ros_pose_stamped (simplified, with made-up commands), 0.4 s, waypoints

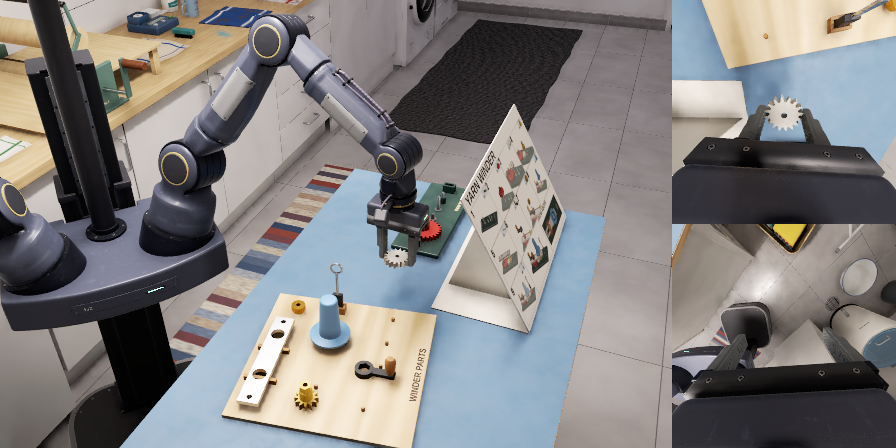R 374 -424 1169, 0 0 -100, 0 -100 0, 110. L 400 511 948, 1 0 -100, -81 -59 -1, 51. Base. Camera 1341 -19 1768, -76 32 -57, 41 91 -4
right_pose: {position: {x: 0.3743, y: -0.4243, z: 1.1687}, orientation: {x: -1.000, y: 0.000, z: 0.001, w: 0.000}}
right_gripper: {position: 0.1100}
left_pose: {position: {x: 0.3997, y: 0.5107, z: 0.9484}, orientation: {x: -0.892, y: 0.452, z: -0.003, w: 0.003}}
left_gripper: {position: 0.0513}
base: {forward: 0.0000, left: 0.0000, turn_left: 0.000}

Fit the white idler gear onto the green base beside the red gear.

right_pose: {position: {x: 0.3743, y: -0.4244, z: 1.1687}, orientation: {x: -1.000, y: 0.000, z: 0.000, w: 0.000}}
left_pose: {position: {x: 0.2880, y: 0.6122, z: 0.9680}, orientation: {x: -0.902, y: 0.433, z: 0.000, w: 0.001}}
left_gripper: {position: 0.0417}
